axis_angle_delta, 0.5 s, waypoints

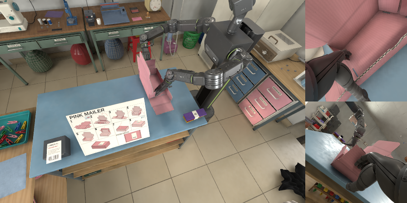R 568 -209 902, 9 48 -87, 2 87 49, 54, tips 12 6 104, 18 73 106, 3 72 105, -10 73 102, -24 75 92. L 524 89 849, -32 1 -95, -95 2 32, 81, tips 15 32 88, 17 -111 89, 4 -111 91, -10 -110 88, -26 -105 69. Base. Camera 870 713 1777, -21 -50 -84, -95 30 6

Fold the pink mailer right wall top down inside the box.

right position: 0.9 4.9 0.6; rotation: 0.06 -0.02 1.00 4.1; gripper: 5.4; thumb: 0.0 -0.1 0.0; index: 0.0 -0.1 0.0; middle: 0.0 0.1 0.0; ring: 0.0 0.0 0.0; little: 0.0 0.0 0.0
left position: 0.1 0.1 -1.0; rotation: -0.23 0.90 -0.38 0.4; thumb: 0.0 -0.3 0.2; index: 0.0 0.0 0.0; middle: -0.1 0.1 0.1; ring: 0.5 0.0 0.1
base: 0.0 0.0 0.0
